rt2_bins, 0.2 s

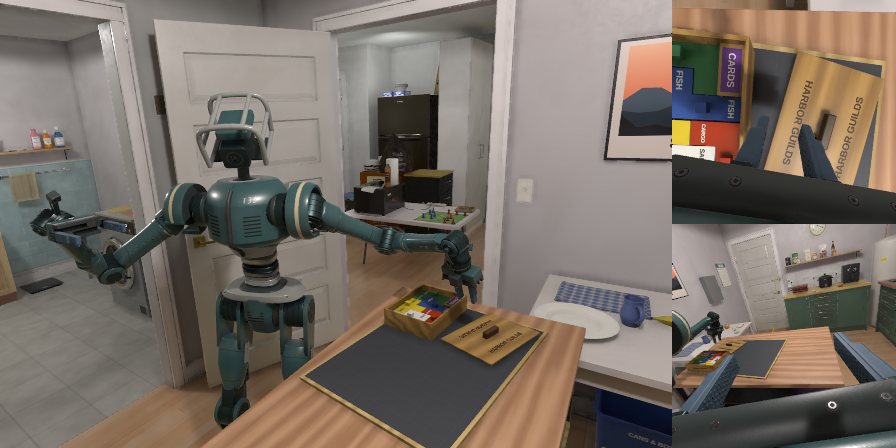R 441 -192 428, 17 98 -7, 98 -17 3, 110. L 11 708 122, -30 21 -93, 57 82 -1, 36. Base. Camera 1217 635 685, -93 -26 -26, -26 97 -5

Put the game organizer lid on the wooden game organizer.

0 128 128 128 128 128 128 0 162 151 124 129 129 119 172 128 128 128
